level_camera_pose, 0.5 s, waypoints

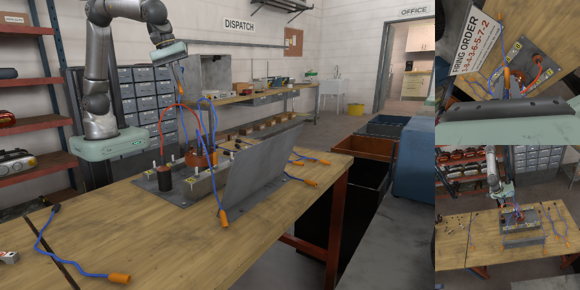R -128 44 862, 25 97 1, -97 25 0, 10. Base. Camera 444, -1 29 96, 100 5 0
R468511466525597501403525500010 B500500500

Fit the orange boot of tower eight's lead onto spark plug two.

R498510486517598509401516502000
